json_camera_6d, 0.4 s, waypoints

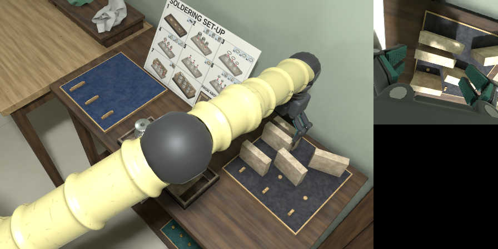R 291 1 1072, -1 61 79, 66 60 -45, 112. Camera 977, 0 -61 -79
{"arm": {"position": [0.291, 0.001, 1.072], "rotation": [0.749, -0.518, 0.413, 0.662, 0.595, -0.455], "gripper": 0.112}}

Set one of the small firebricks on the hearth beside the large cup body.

{"arm": {"position": [0.290, 0.040, 1.121], "rotation": [0.749, -0.523, 0.406, 0.662, 0.595, -0.456], "gripper": 0.112}}
